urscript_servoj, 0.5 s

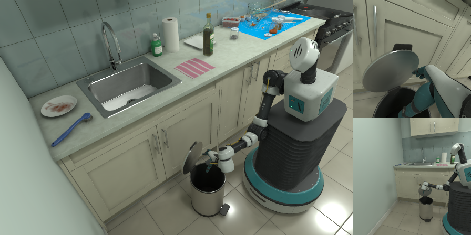R joints 43 -10 79 113 107 -65, 569 -242 519, 23 -40 -89, -54 -81 22, 96, tips 15 -12 123, 21 106 124, 4 106 125, -13 107 122, -28 104 102. Torso joints 100. Camera 1180 429 1709, -40 -63 -66, -80 59 -8
servoj([0.7514, -0.1810, 1.3796, 1.9785, 1.8666, -1.1262])
rq_move(0)
set_thumb([0.015, -0.012, 0.123])
set_index([0.021, 0.106, 0.124])
set_middle([0.004, 0.106, 0.125])
set_ring([-0.013, 0.107, 0.122])
set_little([-0.028, 0.104, 0.102])
set_torso([0.100])

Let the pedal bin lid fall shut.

servoj([0.8419, -0.1677, 1.5609, 1.9290, 1.9184, -1.3851])
set_ring([-0.013, 0.106, 0.122])
